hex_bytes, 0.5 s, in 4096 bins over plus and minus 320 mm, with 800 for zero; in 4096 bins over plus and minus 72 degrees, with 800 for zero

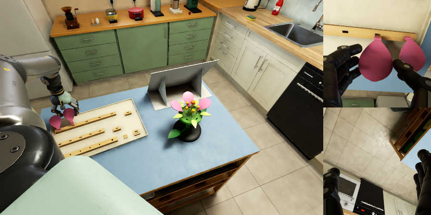R 540 234 54, 0 100 0, -83 0 55, 126, tips 0 -75 145, 23 74 147, 0 74 147, -23 74 147. L -519 674 571, -8 100 -4, -90 -9 -43, 56, tips 0 36 145, 23 -33 147, 0 -38 147, -23 -33 146. Base. Head 34 48. Camera 776, 0 74 67, 100 0 0

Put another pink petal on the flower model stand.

80080080080080080000080080080080080080080080080080080080089872D73280B7F1910AC18007F98018008037FF800809803800800800800800800800800
